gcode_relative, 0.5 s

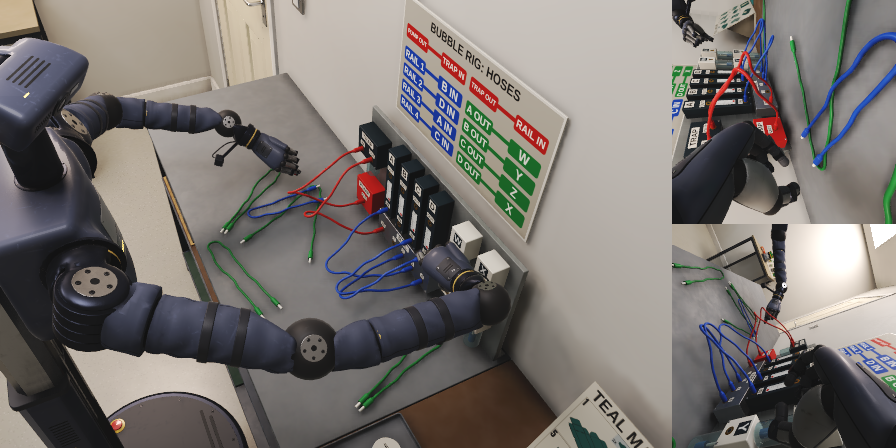R 690 -244 236, 40 45 -80, -32 88 34, 12, tips 17 28 106, 17 66 108, 7 44 74, -10 41 66, -21 39 59. L 612 360 87, 72 11 -68, -16 99 -1, 12, tips 15 -28 125, 15 -66 126, 7 -43 74, -10 -40 66, -21 -39 60. Base. Camera 170 -858 1157, 30 64 -71, 90 -43 0

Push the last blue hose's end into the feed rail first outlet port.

T1 G91 G1 X0.0 Y0.0 Z0.0 A0.0 B0.0 C0.0 S12.1
T2 G91 G1 X5.4 Y0.6 Z-6.4 A-0.1 B0.0 C-0.6 S12.0
